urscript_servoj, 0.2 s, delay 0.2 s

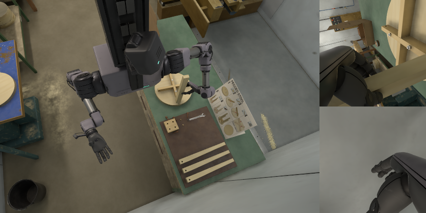R joints -50 15 135 0 25 -172, 310 -285 1429, 54 17 83, 81 18 -56, 96, tips 15 -12 123, 26 105 124, 5 106 125, -16 106 122, -40 102 103. L joints -49 55 99 92 -97 140, -19 392 1087, -11 -87 -49, 98 -16 8, 26, tips 15 -29 124, 23 -70 125, 5 -69 125, -13 -67 121, -32 -65 109. Torso joints 793. Base. Camera 562 -95 2409, -36 19 -92, 35 94 5
servoj([-0.8716, 0.2656, 2.3507, 0.0023, 0.4435, -3.0083]) # right
rq_move(0) # right
set_thumb([0.015, -0.012, 0.123]) # right
set_index([0.026, 0.105, 0.124]) # right
set_middle([0.005, 0.106, 0.125]) # right
set_ring([-0.016, 0.106, 0.122]) # right
set_little([-0.040, 0.102, 0.103]) # right
servoj([-0.8486, 0.9544, 1.7312, 1.6143, -1.6851, 2.4465]) # left
rq_move(187) # left
set_thumb([0.015, -0.029, 0.124]) # left
set_index([0.023, -0.070, 0.125]) # left
set_middle([0.005, -0.069, 0.125]) # left
set_ring([-0.013, -0.067, 0.121]) # left
set_little([-0.032, -0.065, 0.109]) # left
set_torso([0.793])
set_base([0.000, 0.000, 0.0000])

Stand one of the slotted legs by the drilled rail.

servoj([-0.8723, 0.2670, 2.3507, 0.0044, 0.4441, -3.0102]) # right
servoj([-0.8125, 0.9042, 1.6872, 1.5719, -1.7170, 2.4294]) # left
rq_move(226) # left
set_thumb([0.018, -0.063, 0.109]) # left
set_index([0.022, -0.051, 0.119]) # left
set_middle([0.005, -0.056, 0.120]) # left
set_ring([-0.013, -0.061, 0.120]) # left
set_little([-0.035, -0.064, 0.109]) # left
set_base([0.000, 0.000, 0.0001])
